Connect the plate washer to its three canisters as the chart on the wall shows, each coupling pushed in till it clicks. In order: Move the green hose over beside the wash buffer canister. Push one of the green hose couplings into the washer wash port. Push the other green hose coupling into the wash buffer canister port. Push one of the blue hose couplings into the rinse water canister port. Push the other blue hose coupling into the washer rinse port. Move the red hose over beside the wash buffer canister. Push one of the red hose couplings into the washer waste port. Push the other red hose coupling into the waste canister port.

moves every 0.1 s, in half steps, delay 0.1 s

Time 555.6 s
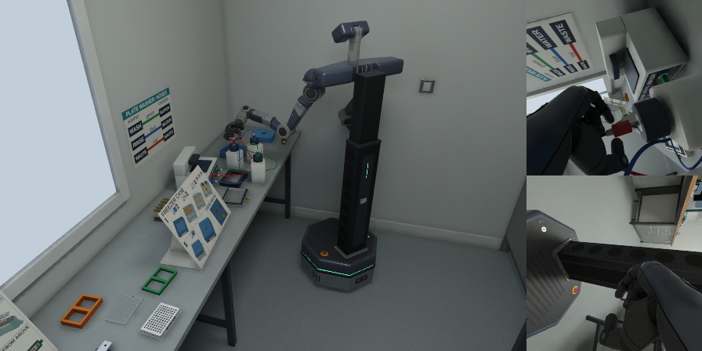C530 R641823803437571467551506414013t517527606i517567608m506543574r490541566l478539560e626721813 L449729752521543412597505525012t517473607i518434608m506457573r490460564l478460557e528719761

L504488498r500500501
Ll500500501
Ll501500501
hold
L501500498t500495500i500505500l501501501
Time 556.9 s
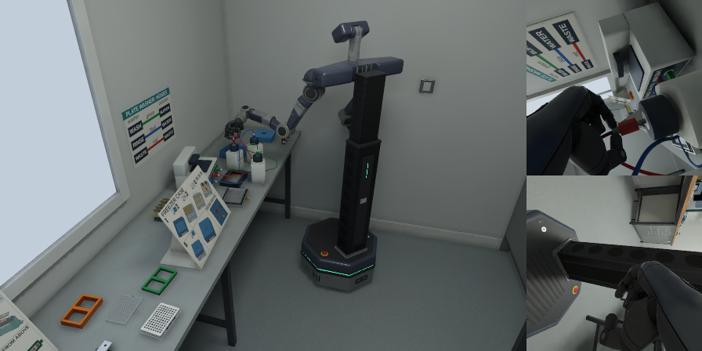C530 R641823803437571467551506414013t517527606i517567608m506543574r490541566l478539560e626721813 L449728752521540411597505525000t518466607i519445609m507456574r490460566l479461560e527718761

L503510499501500503500t501497497i501504496m500500499r500500499l500500499
L504514498499500506500t501492495i501508494m500500497r500500497l500500497
L506518499496500510500t502490495i502509494l501500497
L507522497498500511500t502490496i502510495m500500497r500500497
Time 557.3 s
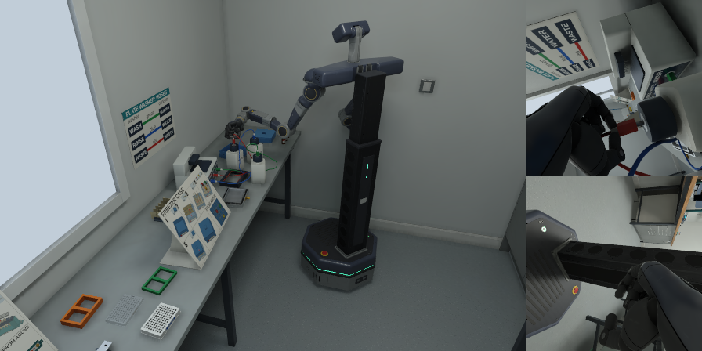C530 R641823803437570467551506414013t517527606i517567608m506543574r490541566l478539560e626721813 L449728752520540411597508525000t517465605i519446607m507456573r490460565l479461559e527719761

L507526497498500511500m500500497r500500497l501499497
L507532497497500508500m500500497
L507530497497500505500m500500497r500500497l500500498
L509530496i502511495m500500497r500500497l500500498
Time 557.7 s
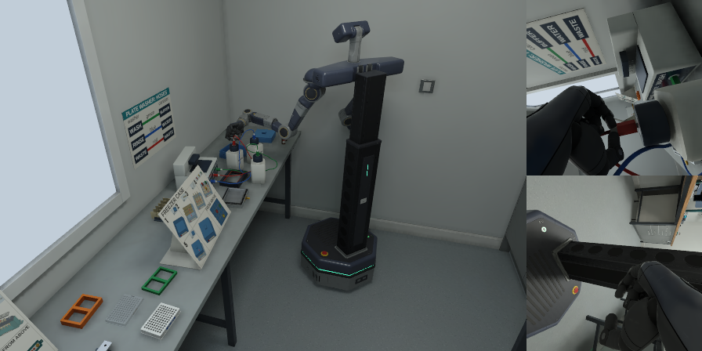C530 R641824803437570467551506414013t517527606i517567608m506543574r490541566l478539560e626721813 L449731752516540410595518525000t516463605i519446607m507456569r490460561l479460555e529720760

L510530495
L511536493m500500497r500499498l500499498
L511542493
L509532494500498488500
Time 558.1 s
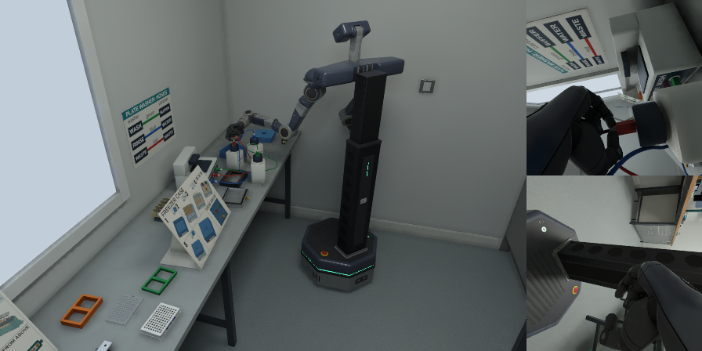C530 R642824803437570467551506414013t517527606i517567608m506543574r490541566l478539560e626721813 L450732752514540410595521524000t515462605i519444607m507456565r490460558l479460552e530720760

L499512494505498477500m500499498r499499499l500499499
L495502497505500477500
L498502496501502487500
Lt502490495i502512494r500499499
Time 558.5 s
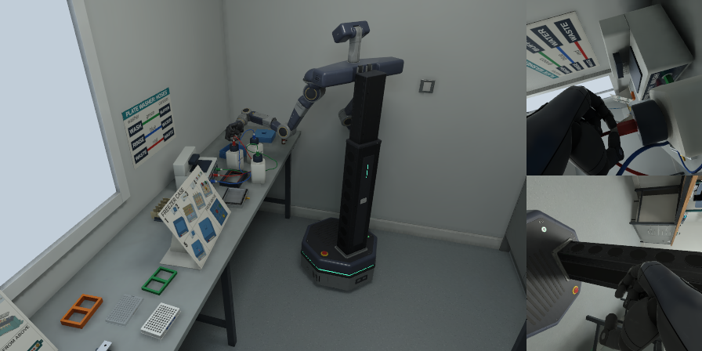C530 R641824804437571467551506414013t517527606i517567608m506543574r490541566l478539560e626721813 L449731752519541411596510525000t516464606i519446608m507455563r490459557l478459551e528719761

hold
hold
L504502498t502491495i501510494m500500501r500499500
L504498498t501498499i499501497m500501505r500501502l500501501
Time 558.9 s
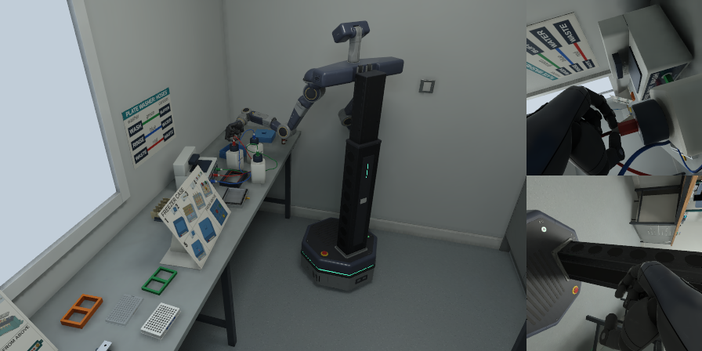C530 R641823803437570467551506414013t517527606i517567608m506543574r490541566l478539560e626721813 L449731752519541411597509525000t517464606i520446608m507455563r490458556l478459551e528719761

L504494498t501506500i499491499m500502508r500502506l501502506
L504492498t500509502i498487500m500501506l501502507
L504492498t500510502i498487501
Lt500505500i499494501m499499505r500500502l500500503
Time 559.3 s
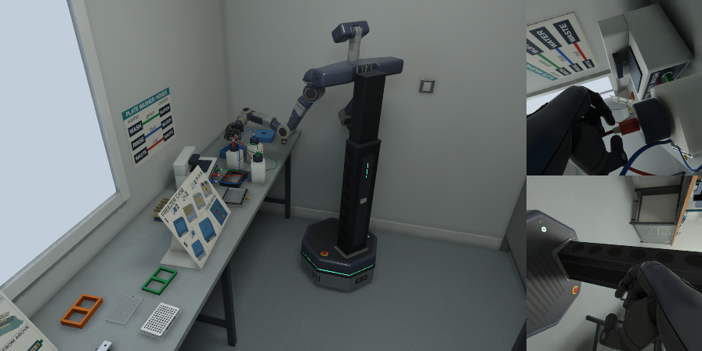C530 R641823803437571467551506414013t517527606i517567608m506543574r490541566l478539560e626721813 L449731752519540411597509525006t517469606i518438607m507457570r490460561l479461556e528719761

L501498498t500501499r500500502
Lm500500503r500500502
Li500501500r500500502
Lr500500502
L501496506t500502500i500498500
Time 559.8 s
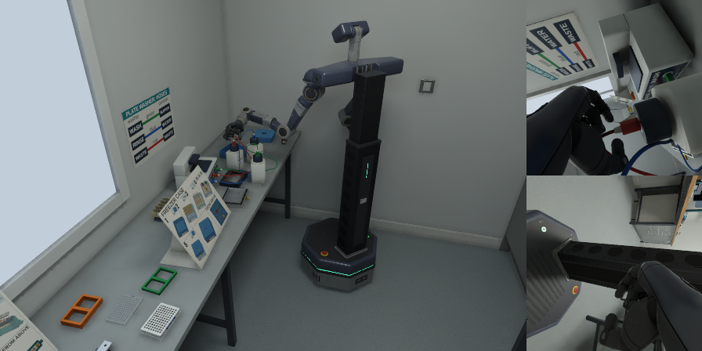C530 R641823803437571467551506414013t517527606i517567608m506543574r490541566l478539560e626721813 L449730752519540411597509525014t517474607i517432608m506457574r490460565l479461559e528719761

L497490517
L492484532
L485478547500498500500
L484468556504502500500
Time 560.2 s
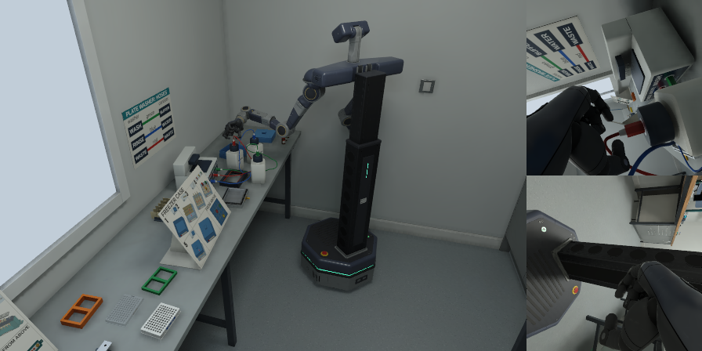C530 R641823803437571467551506414013t517527606i517567608m506543574r490541566l478539560e626721813 L447728756519540410597509525017t517475607i517431608m506457574r490460566l479461559e526717763

L487452555515510502500
L498446548522518502500
L513448543527522502500
L526454542525524501500
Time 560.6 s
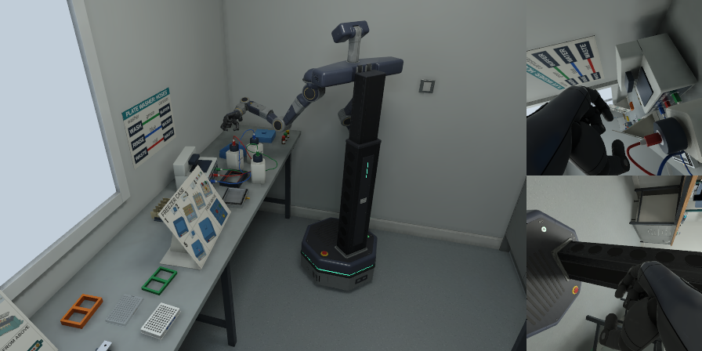C530 R641823804437571467551506414013t517527606i517567608m506543574r490541566l478539560e626721813 L444721767515547413598508521017t517475607i517430608m506457574r490460566l479461559e522712769

L534458540523526500500
L541460540522528502500e518514494
L544460539521528501500
L548460537518530502500
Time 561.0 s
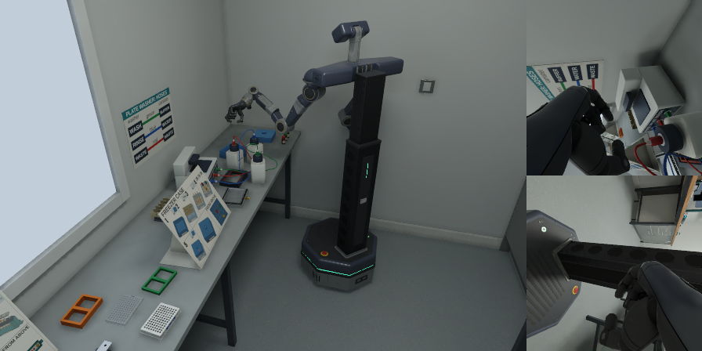C530 R641823803437571467551506414013t517527606i517567608m506543574r490541566l478539560e626721813 L450711778495564423600507500017t517475607i517430608m506457574r490460566l479461559e527716769

L553462535518530502500
L555464532515532502500
L557464530515532502500
L556466528512532503500
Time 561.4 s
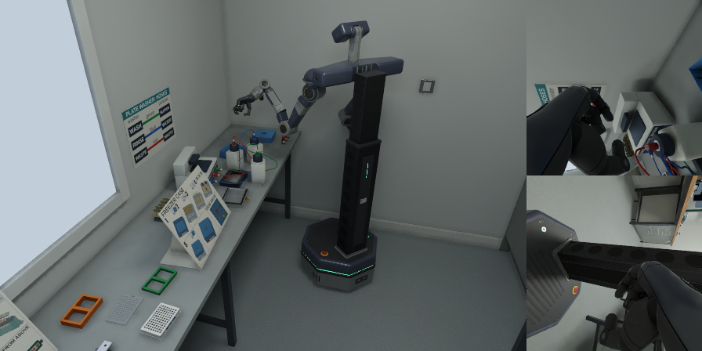C530 R641823803437571467551506414013t517527606i517567608m506543574r490541566l478539560e626721813 L460703787477573436597510477017t517475607i517430608m506457574r490460566l479461559e532719768

L556468523512532503500
L557470519512532503500
L555474513511532505500
L551478508509532505500
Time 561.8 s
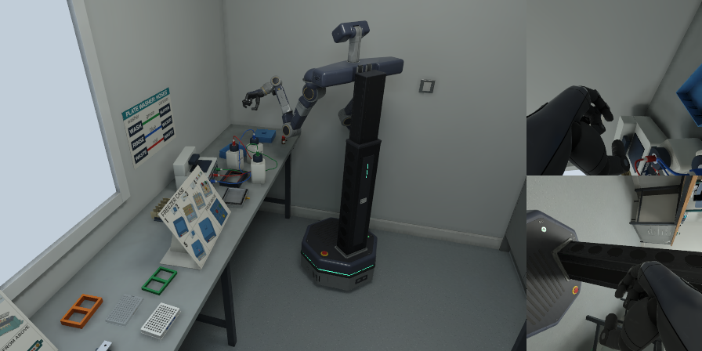C530 R641824803437571467551506414013t517527606i517567608m506543574r490541566l478539560e626721813 L472696793461578451588516455017t517475607i517430608m506457574r490460566l479461559e536721767

L545482504509530505500
L535486500507524504500
L524492496505516503500
L514496497503510502500
